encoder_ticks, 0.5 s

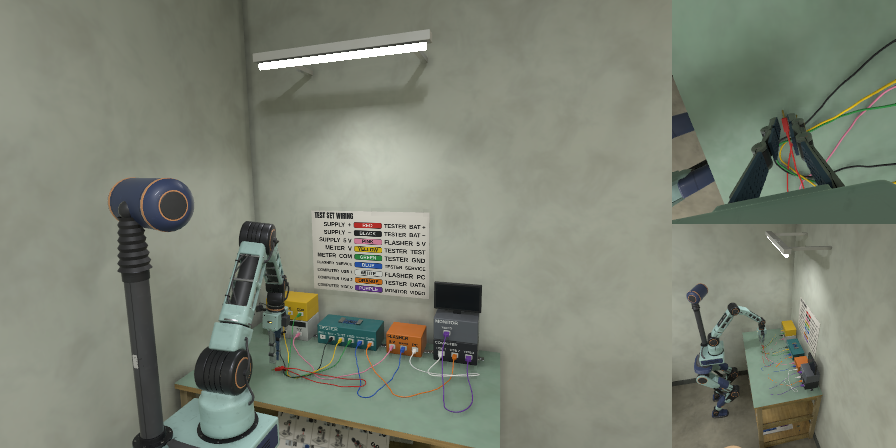R joints -4 32 14 103 -4 45 -76, 504 145 799, -1 8 -100, 100 8 0, 17. Torso joints 234. Base. Camera -752 -621 1510, 92 37 -15, 37 -93 -3
2004,2415,2202,3217,2005,2560,1180,17,234,0,0,2048

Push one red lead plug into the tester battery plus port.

1984,2445,2180,3227,1978,2524,1215,17,234,0,0,2048
